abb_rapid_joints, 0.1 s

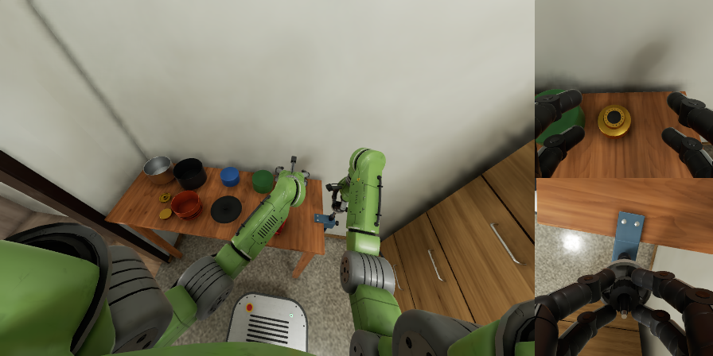R joints 4 -6 63 57 117 152 101, 517 -229 950, -1 0 -100, 98 20 0, 13, tips 19 -14 147, 18 15 147, -18 14 147, -18 -15 146. L joints -33 -30 84 50 134 69 -75, 599 -19 1010, 79 -4 -61, -5 -100 0, 74, tips 18 45 147, 18 -45 146, -18 -45 146, -18 45 146. Torso joints 753. Base. Head 9 52. Camera 108 11 1593, 61 9 -78, 15 -99 0
T_ROB_R: MoveAbsJ [4.2,-5.9,63.3,56.7,116.8,151.8,101.2], vmax, fine, tool0;
T_ROB_R: g_MoveTo 13.1;
T_ROB_R: Set_thumb [18.7,-14.5,146.7];
T_ROB_R: Set_index [18.4,14.6,146.6];
T_ROB_R: Set_middle [-18.4,14.3,146.8];
T_ROB_R: Set_ring [-18.4,-15.2,146.5];
T_ROB_L: MoveAbsJ [-32.8,-29.5,84.1,49.8,133.7,69.5,-75.1], vmax, fine, tool0;
T_ROB_L: g_MoveTo 73.6;
T_ROB_L: Set_thumb [18.4,45.0,146.8];
T_ROB_L: Set_index [18.4,-44.6,146.4];
T_ROB_L: Set_middle [-18.4,-44.5,146.4];
T_ROB_L: Set_ring [-18.4,44.5,146.4];
Set_torso [752.5];
Set_base [0.0,0.0,0.0];
Set_head [8.6,51.6];

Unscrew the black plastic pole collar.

T_ROB_R: MoveAbsJ [4.2,-5.7,63.1,57.1,116.0,152.9,127.6], vmax, fine, tool0;
T_ROB_R: g_MoveTo 4.1;
T_ROB_R: Set_thumb [18.7,-9.4,146.7];
T_ROB_R: Set_index [18.4,9.5,146.6];
T_ROB_R: Set_middle [-18.4,8.8,146.8];
T_ROB_R: Set_ring [-18.4,-11.1,146.5];
T_ROB_L: MoveAbsJ [-32.8,-29.6,84.4,49.8,133.7,69.7,-75.3], vmax, fine, tool0;
T_ROB_L: g_MoveTo 73.8;
T_ROB_L: Set_thumb [18.4,45.8,146.5];
T_ROB_L: Set_index [18.4,-44.8,146.1];
T_ROB_L: Set_middle [-18.4,-44.8,146.1];
T_ROB_L: Set_ring [-18.4,44.8,146.1];
Set_torso [750.7];
Set_base [0.1,-0.1,0.0];
Set_head [8.5,51.6];
